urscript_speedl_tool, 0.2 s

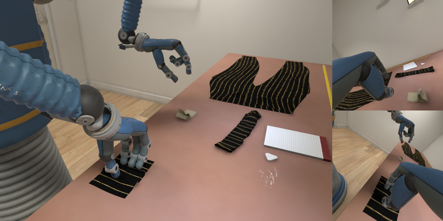R -137 495 589, -2 100 1, 43 0 90, 34, tips 27 43 198, 37 103 200, 7 103 199, -22 101 194. L 68 356 1055, 51 83 -25, -83 54 12, 25, tips 26 -39 198, 28 -110 200, 11 -70 120, -19 -65 107. Camera 521, 0 46 89, 100 0 0

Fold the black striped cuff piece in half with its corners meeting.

speedl(in_tool([0.000, 0.000, 0.000, 0.00, 0.00, 0.00]), a=5) # right
rq_move(214) # right
set_thumb([0.000, 0.011, 0.000]) # right
set_index([0.000, -0.016, 0.000]) # right
set_middle([0.000, -0.007, 0.000]) # right
set_ring([0.000, -0.016, 0.000]) # right
speedl(in_tool([0.000, 0.000, 0.000, 0.00, 0.00, 0.00]), a=5) # left
rq_move(214) # left
set_thumb([0.000, 0.000, 0.000]) # left
set_index([0.000, 0.000, 0.000]) # left
set_middle([0.000, 0.000, 0.000]) # left
set_ring([0.000, 0.000, 0.000]) # left
